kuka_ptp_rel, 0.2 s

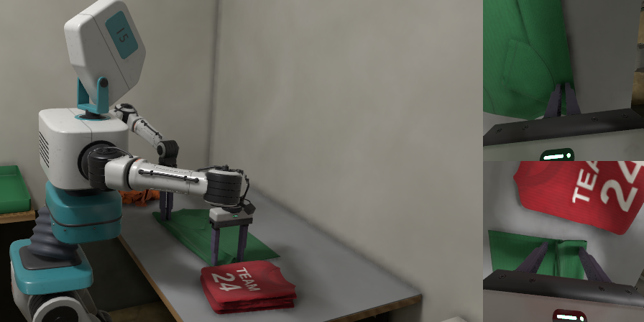R joints 92 50 -106 108 88 -77 -31, 429 -226 16, -2 0 -100, -100 0 2, 80. L joints 91 42 -104 121 83 -78 -10, 368 149 18, 1 0 -100, -100 0 -1, 10. Torso joints 319. Base. Camera -269 -1450 725, 49 83 -27, 87 -49 8

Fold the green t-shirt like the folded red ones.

R: PTP_REL {A1 -0.18, A2 -0.06, A3 -0.05, A4 -0.10, A5 -0.14, A6 0.15, A7 0.00}
L: PTP_REL {A1 -0.20, A2 -0.04, A3 -0.10, A4 -0.12, A5 -0.21, A6 0.14, A7 -0.03}
